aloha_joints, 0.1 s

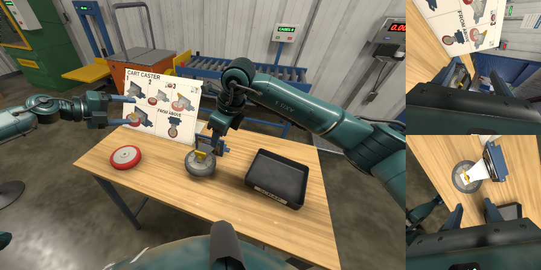R joints 77 16 -69 93 -106 98 9, 478 -3 214, 12 13 -98, 88 -46 5, 50. L joints 59 78 -65 98 -45 32 21, 547 312 244, 64 -66 -40, 14 -41 90, 80. Torso joints 466. Base. Head 6 42. Camera 113 9 551, 74 8 -67, 11 -99 0
[1.026, 1.357, -1.136, 1.708, -0.791, 0.561, 0.362, 0.73, 1.350, 0.284, -1.202, 1.621, -1.857, 1.714, 0.155, 0.45, 0.466, 0.000, 0.000, 0.000, 0.107, 0.731]

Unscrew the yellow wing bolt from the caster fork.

[1.037, 1.372, -1.156, 1.714, -0.889, 0.598, 0.336, 0.73, 1.351, 0.243, -1.224, 1.557, -1.859, 1.708, 0.104, 0.45, 0.466, 0.000, 0.000, 0.000, 0.105, 0.730]
